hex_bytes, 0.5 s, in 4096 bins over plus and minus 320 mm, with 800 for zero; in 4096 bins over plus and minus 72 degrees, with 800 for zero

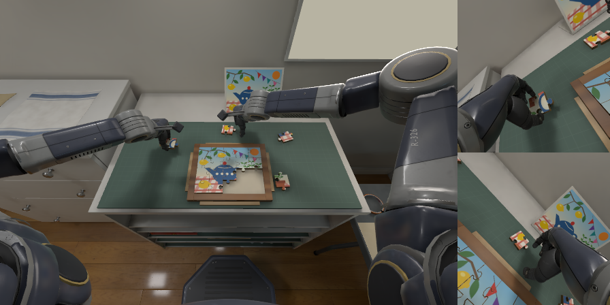R 43 537 508, -1 100 1, -26 -2 97, 32, tips 15 14 124, 15 80 126, 6 43 74, -10 40 66, -21 39 59. L -230 537 438, 0 100 2, 6 2 -100, 27, tips 15 -17 124, 15 -75 125, 6 -43 69, -10 -40 61, -22 -40 56. Base. Head 0 54. Camera 605, 0 81 58, 100 0 0

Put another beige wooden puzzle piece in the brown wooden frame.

44271E83C8018077CAAA48008008008008008008008008008008008008008008009B38C28007FB813CA1DEF800800800800800800800800800800800800800800800800800800800800
